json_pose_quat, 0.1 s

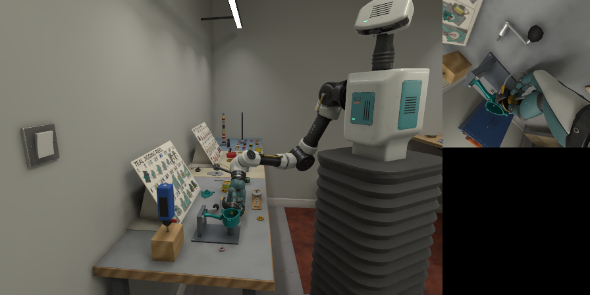R 473 -201 870, 40 91 -6, 15 -14 -98, 18, tips 14 30 124, 24 62 125, 6 63 125, -10 40 62, -21 40 55. Base. Camera 852 628 1300, -37 -91 -21, -92 38 -2
{"arm": {"position": [0.473, -0.201, 0.870], "rotation": [0.652, -0.725, 0.081, -0.205], "gripper": 0.018, "thumb": [0.014, 0.030, 0.124], "index": [0.024, 0.062, 0.125], "middle": [0.006, 0.063, 0.125], "ring": [-0.010, 0.040, 0.062], "little": [-0.021, 0.040, 0.055]}, "base": [0.000, 0.000, 0.000]}

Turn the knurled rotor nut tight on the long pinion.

{"arm": {"position": [0.473, -0.200, 0.868], "rotation": [0.706, -0.661, 0.252, -0.017], "gripper": 0.003, "thumb": [0.017, 0.048, 0.118], "index": [0.022, 0.053, 0.122], "middle": [0.006, 0.054, 0.121], "ring": [-0.010, 0.040, 0.059], "little": [-0.021, 0.040, 0.053]}}
